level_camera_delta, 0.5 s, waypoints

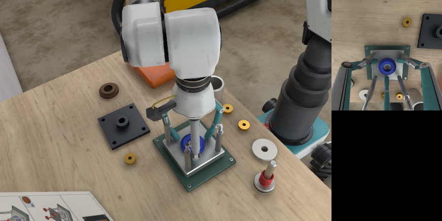R 20 552 332, 0 100 0, -2 0 100, 65, tips 0 -37 199, 35 21 199, -34 20 199. Camera 594, -6 79 61, 100 8 0

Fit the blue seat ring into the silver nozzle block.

R504379498500500500499t500500500i498498500m502500500
